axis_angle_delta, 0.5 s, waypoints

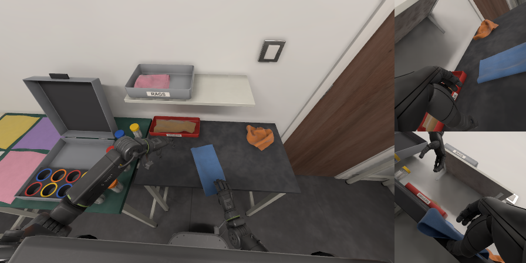R 360 -74 8, 77 29 -57, 54 20 82, 37, tips 13 17 104, 17 65 105, 3 68 105, -11 65 102, -23 66 91. L 469 163 133, 14 -11 -98, -77 62 -18, 59, tips 13 -3 105, 18 -75 105, 3 -75 105, -11 -76 102, -23 -78 91. Base. Camera 128 5 709, 63 4 -78, 6 -100 0

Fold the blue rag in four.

right position: -0.3 -0.1 0.7; rotation: 0.15 -0.98 -0.14 0.1; gripper: 2.6; thumb: 0.0 0.3 0.0; index: 0.0 -0.7 0.0; middle: 0.0 -0.8 0.0; ring: 0.0 -0.6 0.0; little: 0.0 -0.6 0.0
left position: 0.0 0.0 0.0; rotation: 0.49 0.76 -0.43 0.1; gripper: 5.9; thumb: 0.0 -0.1 0.0; index: 0.0 0.0 0.0; middle: 0.0 0.0 0.0; ring: 0.0 0.0 0.0; little: 0.0 0.1 0.0
base: 0.0 0.0 0.0
